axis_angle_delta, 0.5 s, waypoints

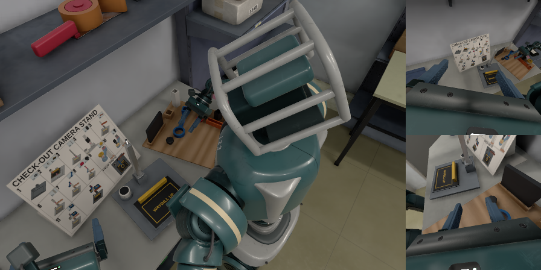R 447 -160 132, 9 81 -58, 99 -12 -1, 54. L 209 432 538, 80 -34 -50, -46 -88 -14, 110. Base. Camera -97 400 1039, 39 -49 -78, -79 -62 -1

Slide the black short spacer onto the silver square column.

right position: -2.0 -18.6 -3.1; rotation: -0.91 -0.13 -0.39 1.6; gripper: 5.3
left position: 0.0 0.0 0.0
base: 0.0 0.0 0.0
